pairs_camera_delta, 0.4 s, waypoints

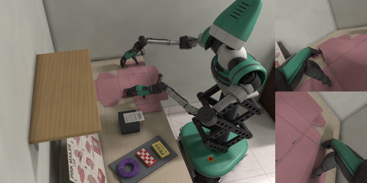R -57 -205 2109, 4 66 75, -98 17 -10, 96, tips 15 -12 123, 21 106 124, 4 106 125, -13 107 122, -28 104 102. L -10 20 1831, -39 47 79, 91 31 27, 96, tips 17 10 123, 21 -107 124, 4 -106 125, -13 -107 122, -28 -104 102. Base. Camera 1285, 0 -74 -67

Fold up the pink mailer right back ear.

R: position x=+0 y=+4 z=+2 rotation rx=-0.1 ry=+0.3 rz=-0.6 thumb thumb_x=+0 thumb_y=+0 thumb_z=+0 index index_x=+0 index_y=+0 index_z=+0 middle middle_x=+1 middle_y=+1 middle_z=+1 ring ring_x=+0 ring_y=+0 ring_z=+0 little little_x=+0 little_y=+0 little_z=+0 | L: position x=-2 y=-1 z=+18 rotation rx=-9.3 ry=+11.7 rz=+7.8 thumb thumb_x=-5 thumb_y=-3 thumb_z=+0 index index_x=+1 index_y=-1 index_z=+0 middle middle_x=+0 middle_y=+0 middle_z=+0 | base forward=+0 left=+0 turn_left=+0.0
